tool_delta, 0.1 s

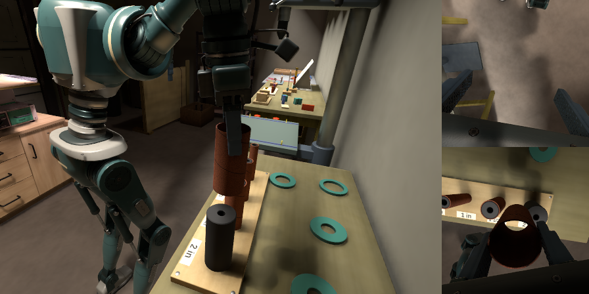R 28 151 354, 14 99 1, 6 0 -100, 57. L -258 166 1060, 0 100 0, -81 0 59, 110. Base. Camera 408, 2 43 90, 100 -6 0

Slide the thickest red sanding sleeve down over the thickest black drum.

R490527505500500504498 L500500500 B500500500
